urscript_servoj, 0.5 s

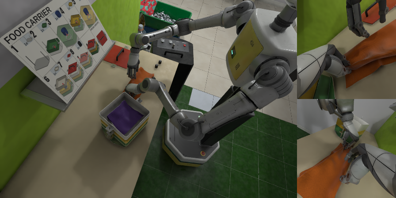R joints 42 31 -42 80 82 -68 -40, 639 -109 885, -16 7 -98, 23 97 3, 56, tips 13 15 134, 25 86 135, 7 87 135, -11 87 131. L joints 37 26 -63 90 14 -59 55, 643 50 841, 0 0 -100, -95 31 0, 0, tips 17 -41 135, 26 -54 136, 6 -53 136, -11 -51 132. Torso joints 861. Base. Camera 612 706 1817, -7 -55 -83, -99 -8 14
servoj([0.7260, 0.5404, -0.7341, 1.3878, 1.4263, -1.1798, -0.6917]) # right
rq_move(118) # right
set_thumb([0.013, 0.015, 0.134]) # right
set_index([0.025, 0.086, 0.135]) # right
set_middle([0.007, 0.087, 0.135]) # right
set_ring([-0.011, 0.087, 0.131]) # right
servoj([0.6378, 0.4577, -1.1071, 1.5623, 0.2465, -1.0239, 0.9635]) # left
rq_move(255) # left
set_thumb([0.017, -0.041, 0.135]) # left
set_index([0.026, -0.054, 0.136]) # left
set_middle([0.006, -0.053, 0.136]) # left
set_ring([-0.011, -0.051, 0.132]) # left
set_torso([0.861])
set_base([0.000, 0.000, 0.0000])

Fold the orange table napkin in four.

set_thumb([0.012, 0.015, 0.134]) # right
set_ring([-0.011, 0.088, 0.131]) # right
servoj([0.6833, 0.4544, -1.1067, 1.5588, 0.3519, -1.0884, 0.9285]) # left
set_thumb([0.020, -0.062, 0.127]) # left
set_index([0.022, -0.042, 0.131]) # left
set_middle([0.005, -0.046, 0.133]) # left
